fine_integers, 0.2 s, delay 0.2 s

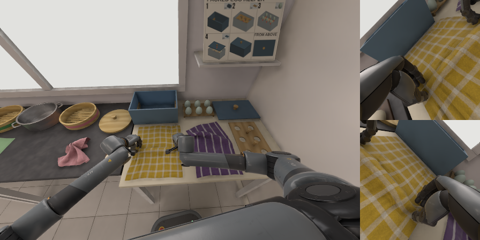R 502 -78 797, 0 0 -100, 100 8 0, 19, tips 16 25 124, 25 61 125, 6 60 125, -13 40 67. L 542 162 797, 0 0 -100, -91 42 0, 19, tips 16 -25 124, 25 -60 125, 6 -61 125, -13 -40 67. Base. Camera 124 -16 1458, 66 -14 -74, -20 -98 0
50199,-7800,79676,-21349,-23045,48,1921,1588,2489,12370,2474,6075,12472,560,6044,12462,-1311,4021,6651,54210,16218,79690,16934,-26459,40,1901,1616,-2506,12377,2467,-6006,12488,560,-6107,12469,-1312,-4035,6660,0,0,0

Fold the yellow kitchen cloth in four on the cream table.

50244,-7739,79076,-21360,-23010,141,264,1669,3405,12388,2347,5188,12481,560,5239,12466,-1310,4018,6584,54185,16148,79086,16933,-26399,-9,238,1706,-3444,12389,2339,-5108,12499,560,-5287,12467,-1313,-4035,6670,-4,0,-2
